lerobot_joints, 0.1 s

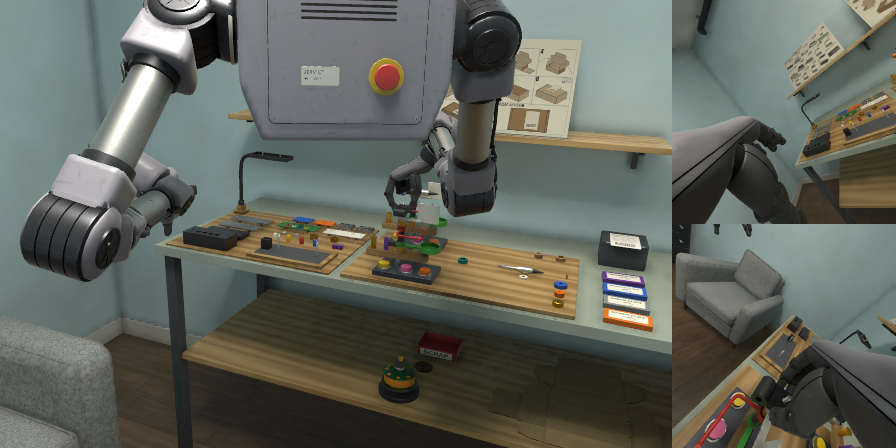R joints 24 11 89 45 -95 -55, 546 -241 969, -1 2 -100, 43 90 2, 20, tips 15 29 124, 22 64 125, 5 63 125, -12 42 56, -28 40 51. L joints -44 21 136 -17 -27 34, 339 310 1030, 50 0 -86, -86 0 -50, 96, tips 15 12 123, 26 -105 124, 5 -106 125, -16 -106 122, -40 -102 103. Torso joints 651. Base. Camera -864 108 1377, 95 -12 -30, -12 -99 2
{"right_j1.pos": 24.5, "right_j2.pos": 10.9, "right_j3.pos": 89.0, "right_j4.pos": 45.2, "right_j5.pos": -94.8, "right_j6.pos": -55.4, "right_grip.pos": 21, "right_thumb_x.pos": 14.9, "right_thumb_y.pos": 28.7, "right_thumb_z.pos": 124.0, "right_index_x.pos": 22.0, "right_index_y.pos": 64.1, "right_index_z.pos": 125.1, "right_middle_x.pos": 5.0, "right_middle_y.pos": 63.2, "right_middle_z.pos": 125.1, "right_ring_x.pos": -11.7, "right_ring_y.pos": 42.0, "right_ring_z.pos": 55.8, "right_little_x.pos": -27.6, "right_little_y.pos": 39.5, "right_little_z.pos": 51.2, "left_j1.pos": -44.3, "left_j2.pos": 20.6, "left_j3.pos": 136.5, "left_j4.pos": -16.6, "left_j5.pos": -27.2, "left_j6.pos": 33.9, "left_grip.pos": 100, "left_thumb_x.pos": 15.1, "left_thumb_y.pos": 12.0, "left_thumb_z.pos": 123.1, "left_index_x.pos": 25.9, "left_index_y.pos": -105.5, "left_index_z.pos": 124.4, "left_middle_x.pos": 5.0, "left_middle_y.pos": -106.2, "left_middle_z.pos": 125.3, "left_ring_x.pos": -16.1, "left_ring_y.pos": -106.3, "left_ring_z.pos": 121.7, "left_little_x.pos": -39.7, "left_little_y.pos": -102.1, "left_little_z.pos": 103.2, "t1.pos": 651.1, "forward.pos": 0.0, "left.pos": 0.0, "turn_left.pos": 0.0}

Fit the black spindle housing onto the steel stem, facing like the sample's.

{"right_j1.pos": 24.5, "right_j2.pos": 10.8, "right_j3.pos": 88.9, "right_j4.pos": 45.2, "right_j5.pos": -94.7, "right_j6.pos": -55.5, "right_grip.pos": 22, "right_thumb_x.pos": 14.9, "right_thumb_y.pos": 28.0, "right_thumb_z.pos": 124.0, "right_index_x.pos": 22.0, "right_index_y.pos": 64.9, "right_index_z.pos": 125.1, "right_middle_x.pos": 5.0, "right_middle_y.pos": 64.0, "right_middle_z.pos": 125.1, "right_ring_x.pos": -11.6, "right_ring_y.pos": 42.1, "right_ring_z.pos": 55.7, "right_little_x.pos": -27.3, "right_little_y.pos": 39.2, "right_little_z.pos": 52.0, "left_j1.pos": -44.3, "left_j2.pos": 20.6, "left_j3.pos": 136.5, "left_j4.pos": -16.5, "left_j5.pos": -27.2, "left_j6.pos": 33.8, "left_grip.pos": 100, "left_thumb_x.pos": 15.0, "left_thumb_y.pos": 12.0, "left_thumb_z.pos": 123.1, "left_index_x.pos": 25.9, "left_index_y.pos": -105.4, "left_index_z.pos": 124.4, "left_middle_x.pos": 5.0, "left_middle_y.pos": -106.2, "left_middle_z.pos": 125.3, "left_ring_x.pos": -16.1, "left_ring_y.pos": -106.3, "left_ring_z.pos": 121.7, "left_little_x.pos": -39.7, "left_little_y.pos": -102.0, "left_little_z.pos": 103.2, "t1.pos": 651.1, "forward.pos": 0.1, "left.pos": 0.0, "turn_left.pos": 0.0}
